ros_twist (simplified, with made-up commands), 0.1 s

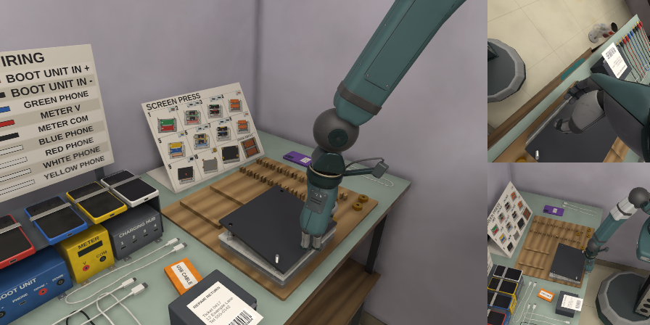R 387 267 126, 21 -53 -82, -16 81 -56, 45, tips 15 16 124, 24 77 125, 6 77 125. Base. Camera 82 735 563, 68 -57 -46, -63 -77 1

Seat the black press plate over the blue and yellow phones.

twist: {linear: {x: 0.030, y: -0.006, z: -0.011}, angular: {x: -0.19, y: 0.00, z: 1.37}}
gripper: {position: 0.046}
thumb: {thumb_x: 0.000, thumb_y: 0.000, thumb_z: 0.000}
index: {index_x: 0.000, index_y: 0.000, index_z: 0.000}
middle: {middle_x: 0.000, middle_y: 0.000, middle_z: 0.000}
cmd_vel: {linear: {x: 0.000, y: 0.000}, angular: {z: 0.00}}
